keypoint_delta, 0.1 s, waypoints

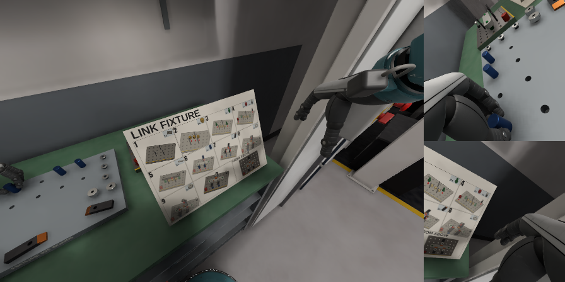R 217 198 237, 0 100 0, 3 0 100, 96, tips 15 -12 123, 21 106 124, 4 106 125. L -657 430 228, -1 100 0, -67 0 -74, 15, tips 15 -29 124, 21 -61 126, 4 -57 126. Base. Camera 476, 0 69 72, 100 0 0

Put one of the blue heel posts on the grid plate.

R500500500 L499490500512501511492501488t501490498i500506499m500499499 B500500500
